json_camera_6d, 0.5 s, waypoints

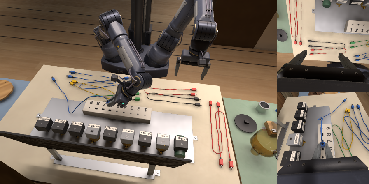R -136 51 867, -68 43 60, 10 -75 65, 13. L 236 -80 828, -3 66 75, -99 -14 7, 110. Base. Camera 797, 3 -66 -75
{"right": {"position": [-0.136, 0.051, 0.867], "rotation": [-0.729, -0.501, -0.466, 0.098, -0.751, 0.653], "gripper": 0.013}, "left": {"position": [0.236, -0.080, 0.828], "rotation": [-0.151, 0.743, -0.652, -0.988, -0.135, 0.075], "gripper": 0.110}, "base": [0.000, 0.000, 0.000]}

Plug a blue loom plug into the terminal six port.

{"right": {"position": [-0.130, 0.067, 0.876], "rotation": [-0.680, -0.552, -0.482, 0.140, -0.744, 0.654], "gripper": 0.000}, "left": {"position": [0.236, -0.080, 0.828], "rotation": [-0.151, 0.744, -0.651, -0.988, -0.135, 0.075], "gripper": 0.110}, "base": [0.000, 0.000, 0.000]}
